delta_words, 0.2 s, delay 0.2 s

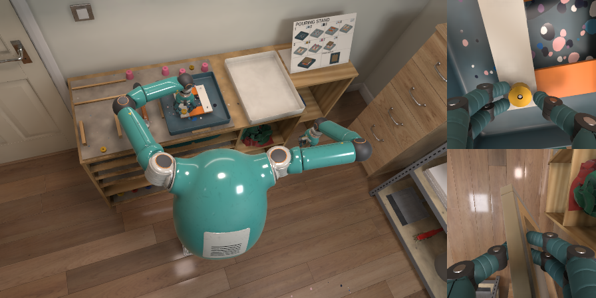R 635 1490 812, 0 100 0, -38 -1 92, 8, tips 0 -14 144, 12 13 146, -12 11 145. L -25 1402 934, 0 100 -1, 100 0 9, 28, tips 0 23 146, 12 -22 147, -12 -22 147. Base. Camera 1476, 11 88 46, 99 -13 0

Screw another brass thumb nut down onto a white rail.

R up 1 tipaway 0 close 8t500519491i500483493m500486493 L left 1 away 1 ccw 54 close 1t500500500i500501500m500500500
